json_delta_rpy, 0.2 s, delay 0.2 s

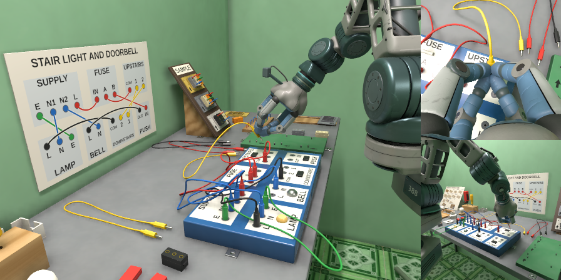R 356 -379 117, 60 -18 -77, -73 -51 -45, 1, tips 0 -12 158, 13 0 159, 0 8 156, -9 0 157. Base. Camera 651 449 396, -16 -93 -33, -98 18 -5

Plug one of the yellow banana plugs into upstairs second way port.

{"arm": {"position": {"x": -3.4, "y": 2.1, "z": -9.2}, "rotation": {"roll": 0.1, "pitch": -0.5, "yaw": 0.5}, "grip": 0.00}}
